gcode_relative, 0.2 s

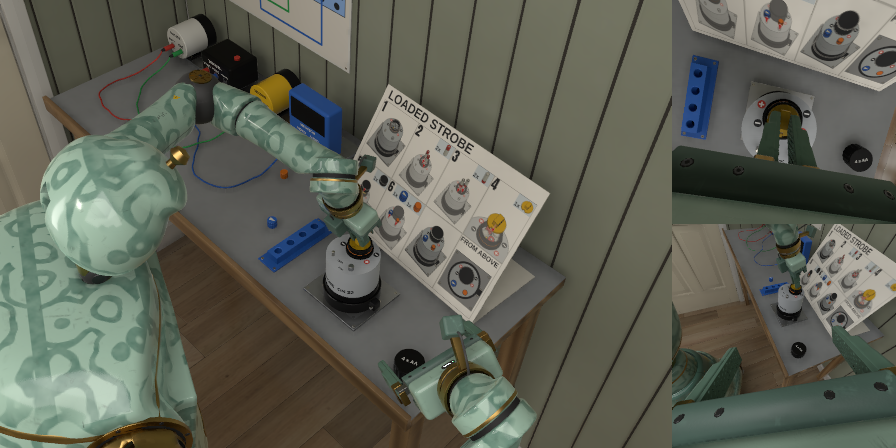R 459 -114 326, 4 85 -53, 96 12 26, 110. L 519 255 152, 31 13 -94, 40 -92 0, 11. Base. Camera 127 -622 1186, 25 64 -72, 94 -35 1

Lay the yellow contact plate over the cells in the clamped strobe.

T2 G91 G1 X0.5 Y0.1 Z0.2 A0.0 B0.0 C-0.5 S50.7
